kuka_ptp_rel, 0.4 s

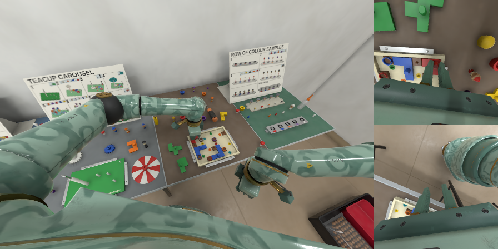R joints 81 45 -111 138 -150 94 1, 272 -166 78, 1 -1 -100, -93 36 -1, 28. L joints 73 15 -94 81 97 -93 25, 469 49 31, -1 1 -100, 95 32 0, 13. Torso joints 356. Base. Camera 132 14 583, 59 11 -80, 19 -98 0

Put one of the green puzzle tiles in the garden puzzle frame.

L: PTP_REL {A1 0.25, A2 0.14, A3 0.00, A4 0.46, A5 0.27, A6 -0.26, A7 0.38}
L: GRIP(25.9)
